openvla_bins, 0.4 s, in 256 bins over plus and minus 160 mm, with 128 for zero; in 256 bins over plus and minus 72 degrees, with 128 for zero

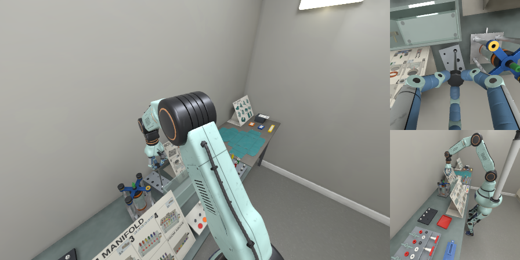R -206 187 714, 0 85 53, -98 11 -17, 23, tips 0 -18 146, 17 10 146, -18 10 147. Base. Camera 804, 0 -85 -53

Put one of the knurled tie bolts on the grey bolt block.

126 138 136 128 128 128 14 128 128 128 128 128 128 128 128 128 128 128 128
